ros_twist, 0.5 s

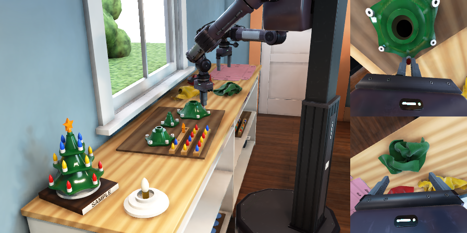R 581 -311 165, 0 0 -100, 0 100 0, 110. L 468 72 54, 0 0 -100, 95 -31 0, 12. Base. Camera -533 1470 626, 61 -71 -35, -77 -64 -4

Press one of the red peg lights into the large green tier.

right_twist: {linear: {x: -0.001, y: 0.000, z: 0.001}, angular: {x: 0.00, y: 0.00, z: 0.00}}
right_gripper: {position: 0.110}
left_twist: {linear: {x: -0.002, y: -0.001, z: -0.021}, angular: {x: 0.00, y: 0.00, z: 0.00}}
left_gripper: {position: 0.000}
cmd_vel: {linear: {x: 0.000, y: 0.000}, angular: {z: 0.000}}
